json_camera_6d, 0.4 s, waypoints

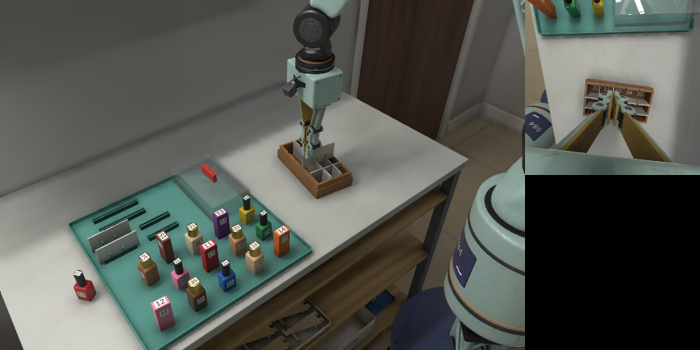R 124 -68 1208, 2 76 64, -47 -56 68, 1. Base. Camera 827, -2 -77 -64
{"arm": {"position": [0.124, -0.068, 1.208], "rotation": [-0.882, 0.317, -0.349, -0.472, -0.561, 0.681], "gripper": 0.001}, "base": [0.000, 0.000, 0.000]}

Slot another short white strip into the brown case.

{"arm": {"position": [0.124, -0.066, 1.210], "rotation": [-0.882, 0.316, -0.349, -0.470, -0.559, 0.683], "gripper": 0.000}, "base": [0.000, 0.000, -0.001]}
